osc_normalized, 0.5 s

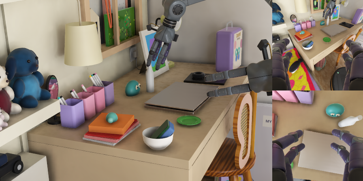R 473 -635 198, 27 -22 -94, -60 -80 1, 79, tips 22 -49 176, 22 49 176, -22 49 176, -22 -49 176. L 519 73 300, 11 -93 -36, -99 -11 -2, 151, tips 22 88 176, 22 -88 176, -22 -88 176, -22 88 176. Camera 1165 1030 649, -32 -90 -31, -94 35 -4

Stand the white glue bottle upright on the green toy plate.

[-0.272, -0.660, 0.009, -0.047, -0.081, -0.081, -0.06, 0.000, 0.000, 0.000, 0.000, 0.000, 0.000, 0.000, 0.000, 0.000, 0.000, 0.000, 0.000, 0.000, 0.000, 0.000, 0.000, 0.000, 0.000, -1.00, 0.000, 0.000, 0.000, 0.000, 0.000, 0.000, 0.000, 0.000, 0.000, 0.000, 0.000, 0.000]
